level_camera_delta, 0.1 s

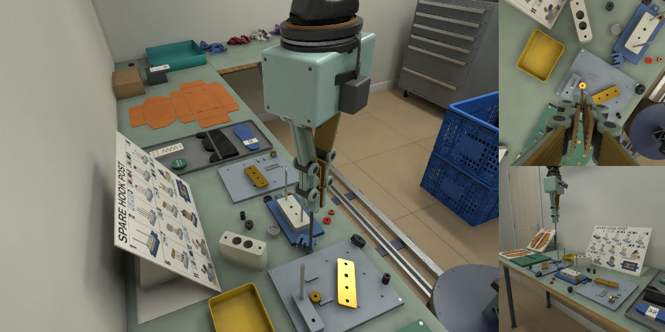R 75 342 352, 1 100 -2, 72 1 70, 4. Base. Camera 647, -5 61 79, 100 8 0

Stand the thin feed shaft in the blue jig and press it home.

R501498556501512500496 B500500500
